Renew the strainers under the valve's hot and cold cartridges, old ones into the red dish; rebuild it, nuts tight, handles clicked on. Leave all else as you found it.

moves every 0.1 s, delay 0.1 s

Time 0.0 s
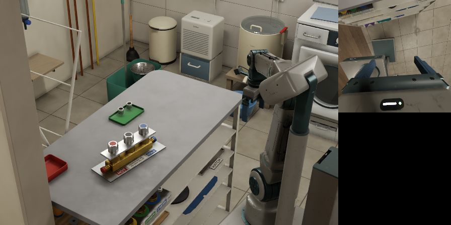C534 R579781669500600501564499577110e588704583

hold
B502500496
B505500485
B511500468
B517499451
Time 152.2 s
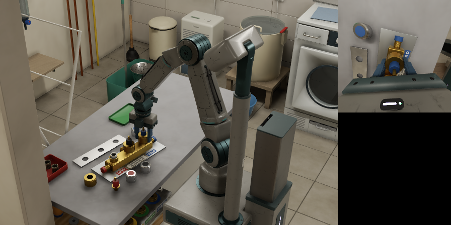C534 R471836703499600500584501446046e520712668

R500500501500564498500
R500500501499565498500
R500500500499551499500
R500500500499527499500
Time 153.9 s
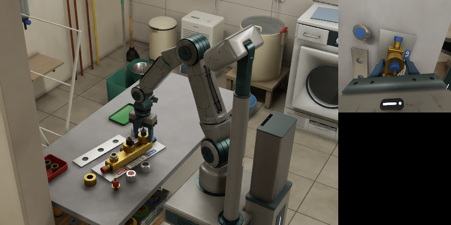C534 R471836704500600500593500464056e520712668

R501500500499436500500
R500500500500435500500
R500500500500435500500
R500500500499436500500
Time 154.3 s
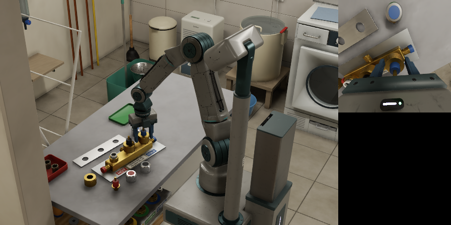C534 R471836704500600500587500550056e524713673

R501500501499436500500e512505516
R500500501499435500500
R501500500500435500500
R500500500500436501500
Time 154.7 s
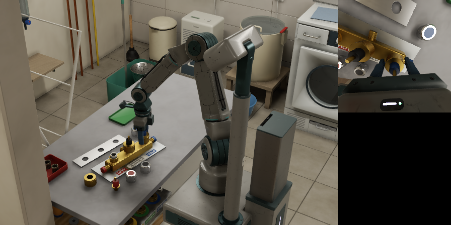C534 R471836704500600500515500599056e528714679

R500501500499436500500e515508520
R500500501499436500500
R500500501499435500500
R500500500500435500500
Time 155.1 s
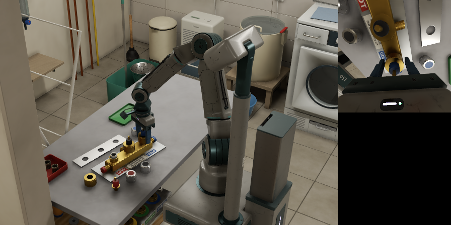C534 R471836704500600500432500573056e534718686

R500500500500436500500e517515524
R500500500499440500500
R501500500499461500500
R500500500500483500500
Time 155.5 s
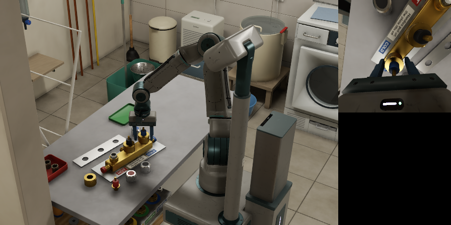C534 R471836704500600500400500494056e540723695

hold
hold
hold
R500500500500501500460
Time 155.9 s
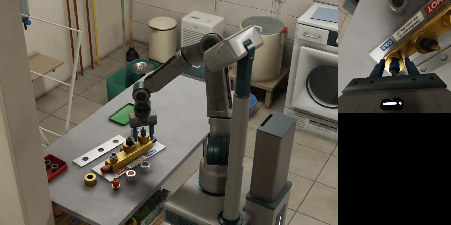C534 R471836704500600500402500479056e541724697

R500500500500501500460
R500500500500500500460
R500500500500500500490
R500500500500512500490
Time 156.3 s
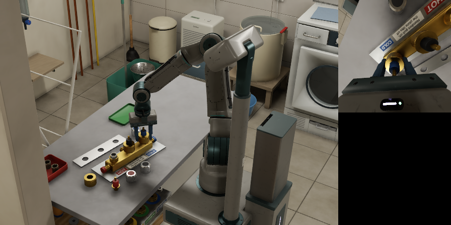C534 R471836704500600500402500479046e541724697

R500500500500534500490
R500501500500551500500
R500501499501557500500
R500501499501558500500
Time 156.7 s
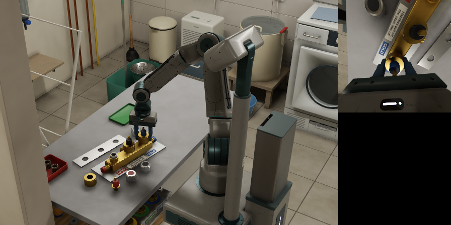C534 R471836704500600500404500528046e538721692

R499501500501558499500e486490482
R499501500501558499500
R499501500501558499500
R499501500501558499500
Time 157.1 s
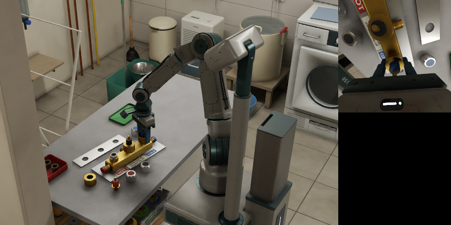C534 R471836704500600500454500589046e533717685

R498500500501558499500
R498500500500558499500
R498500501501558499500
R498500501501557499500
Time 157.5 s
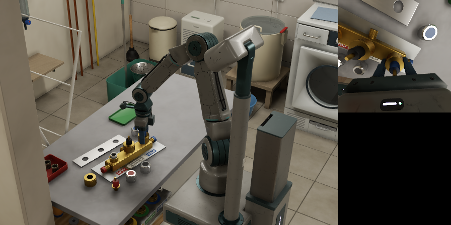C534 R472836703500600500532500595046e528714678

R498500501501557499500e491498491
R498500501501558499500
R498500501501558499500
R498500501500558499500
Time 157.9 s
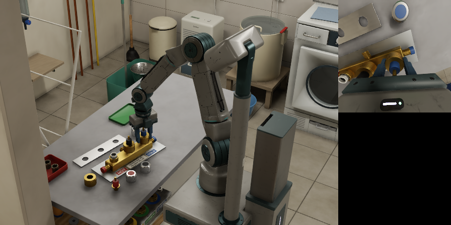C534 R471836703499600500591501542046e524713674

R499500502500558499500
R499500502500555499500
R499500501500551499500
R499500501500546499500
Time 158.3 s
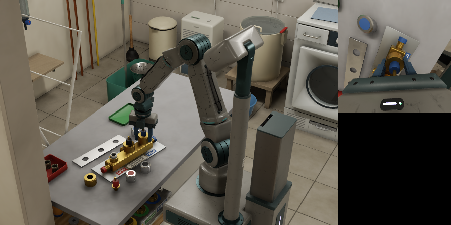C534 R471836703499600500594501466046e521712669

R499500501500541499500
R500500501500537498500
R500500501499535498500
R500500501499529499500
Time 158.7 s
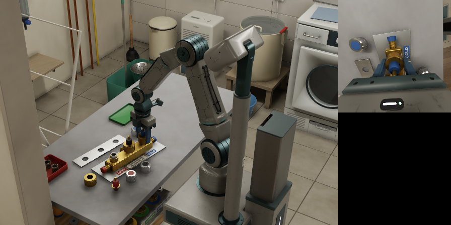C534 R471836703500600500564500423047e518712666

R500500501500517500500
hold
hold
R499500500499502499514
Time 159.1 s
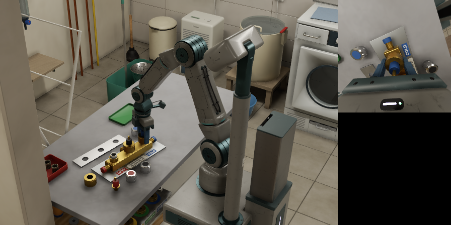C534 R471836704500600501548501412046e517712665

hold
hold
R501501500500500500500
R501498500
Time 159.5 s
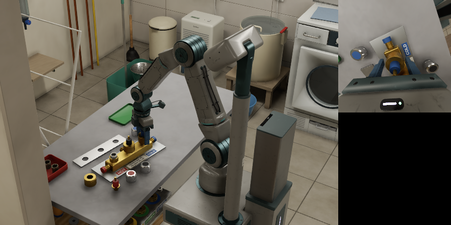C534 R471836704500600500547500412060e517712665

R501487500
R500473500500499500500
R500459500500493500500
R499454497499484500500
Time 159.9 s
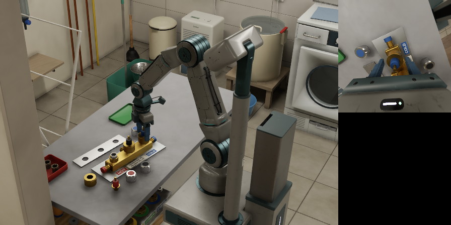C534 R471829704500600500548500412060e519710663

R496460488499474500500
R491473476500466500500
R486487462500462500500
R481497452500461500500
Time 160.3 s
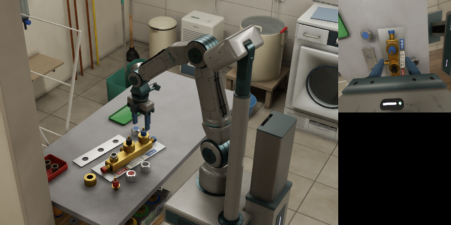C534 R469815697500600500577500437060e527707654

R479504446500462500500
R479509445500462500500
R479512445500462500500
R480514446499462500500
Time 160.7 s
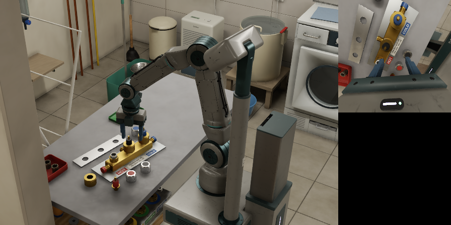C534 R460817676500600501599500485060e527706649

R479516447499462500500e483504504
R480518448499462500500e478506507
R480519449500462500500
R481520452500463500500
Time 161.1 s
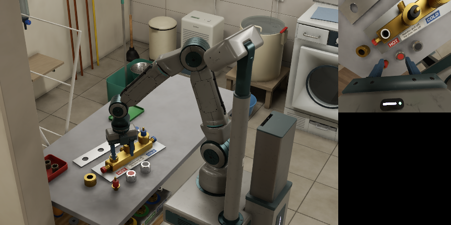C534 R451824654500600500592500538060e520707650

R485519461500469500500
R490517474499477500500
R495510487499488501500
hold
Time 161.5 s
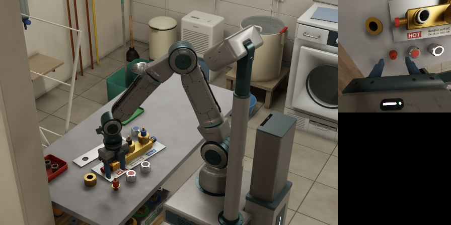C534 R445831640500600500570500571060e509711652

R500500500500500500500
hold
hold
R500509500500500500482
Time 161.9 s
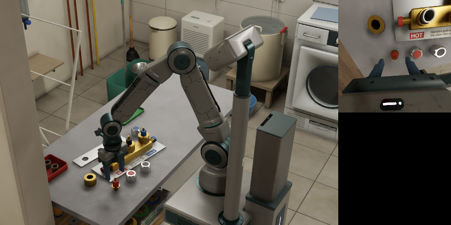C534 R445831640500600500569500572060e508712652

R501518500
R500525500
R500524501
R500520501
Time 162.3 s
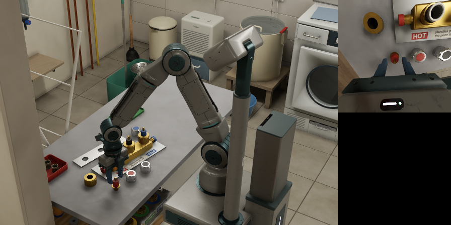C534 R445839640500600500569500572042e504714653

R500515500
R500508500
hold
hold
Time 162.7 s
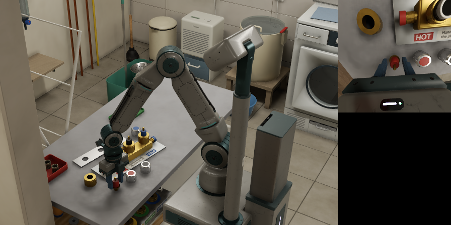C534 R445844640500600500569500572042e499716654

hold
R500500500500500500460
R500500500500500500460
R500500500500500500467
hold
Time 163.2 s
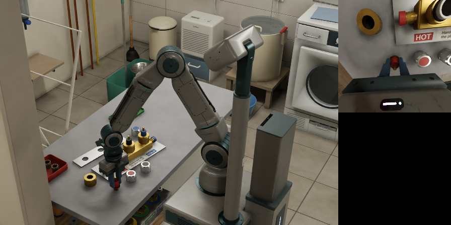C534 R445844640500600500569500572022e499716654

R500498500
R500492501
R500483503
R499475510
R498470517
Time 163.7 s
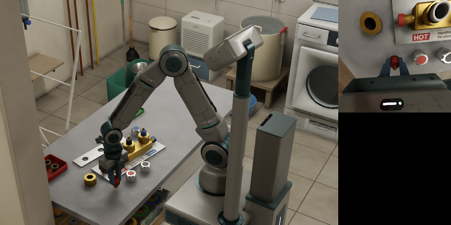C534 R445840641500600500569500572022e502715654

R496468527
R496469534
R495473541
R494478544
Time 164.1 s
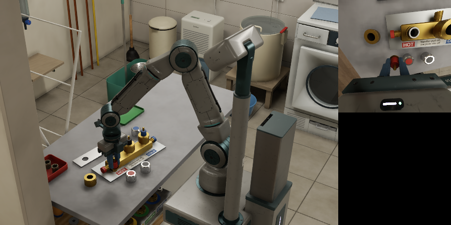C534 R444828650500600500569500572022e510711655

R494484544500500500500e506502516
R494491541e502504517
R496501532
R497508520
